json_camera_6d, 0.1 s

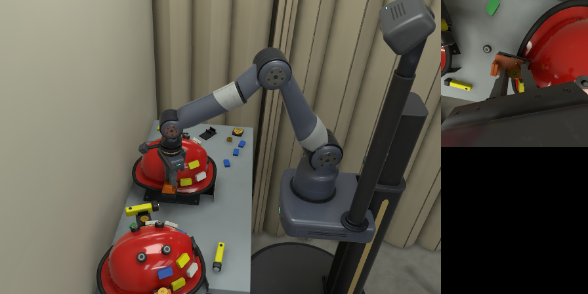R -165 108 1444, -8 79 60, -47 -56 68, 28. Base. Camera 1125, 5 -79 -61
{"arm": {"position": [-0.165, 0.108, 1.444], "rotation": [-0.877, 0.233, -0.420, -0.474, -0.563, 0.677], "gripper": 0.028}, "base": [0.000, 0.000, 0.000]}

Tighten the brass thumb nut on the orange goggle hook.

{"arm": {"position": [-0.165, 0.108, 1.445], "rotation": [-0.594, 0.445, -0.670, -0.801, -0.402, 0.444], "gripper": 0.028}, "base": [0.000, 0.000, 0.000]}
